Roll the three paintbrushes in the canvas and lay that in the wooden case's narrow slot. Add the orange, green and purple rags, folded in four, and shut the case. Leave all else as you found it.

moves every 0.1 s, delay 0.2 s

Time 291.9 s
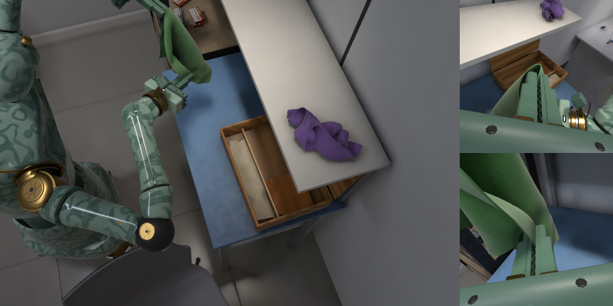C566 R472723411556528578581500442002e456718298 L463668416578538450446500416002e360670476

R505498502493490485500 L499503501498498502500e501503503
R505498501493490485500 L499503500498498502500
R505497502493490485500 L499504501498498502500e502503503
R505497502493490485500 L498504500499498502500e501503503
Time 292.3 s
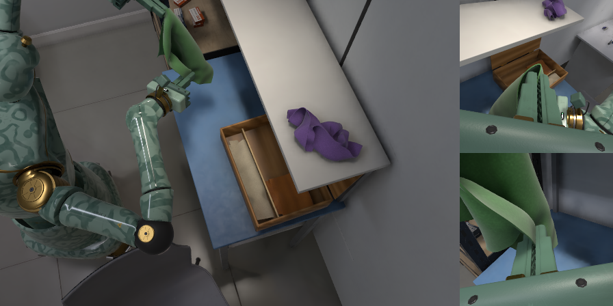C566 R474723412553525581585485449002e455718296 L463669416578539451448497415002e360670476

R504498502493490485500 L498504500498497503500e502503503
R504498502494490486500 L499504501498497503500e501502502
R505498501494490486500 L499503501498498502500e501502502
R505498501493490485500 L499503501498498502500
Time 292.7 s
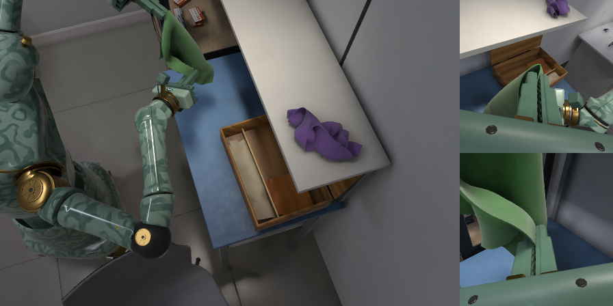C566 R476722413546524586586462464002e454717294 L462671416578540453451493413002e361672478

R505498502493490485500 L499503501498498502500e502503502
R504498502493490485500 L498503500499498502500
R504499502493490486500 L498504501499498502500e502503502
R504498502493490485500 L499503501498497503500e502503502
